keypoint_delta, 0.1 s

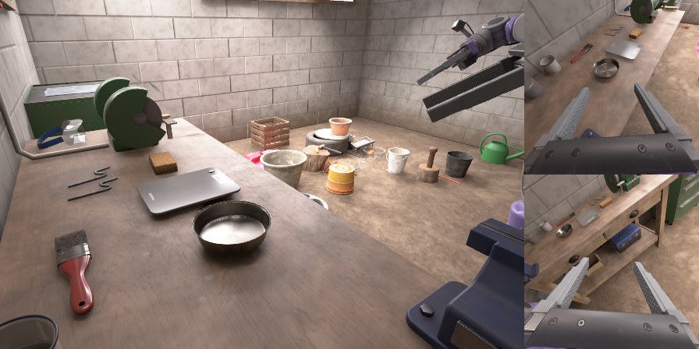R 503 125 978, -85 50 -17, 6 42 91, 80. L 234 91 418, -78 54 31, 38 3 92, 80. Camera 363, -1 42 91, 100 1 0

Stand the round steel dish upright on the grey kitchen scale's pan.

L500500500498500495502500505
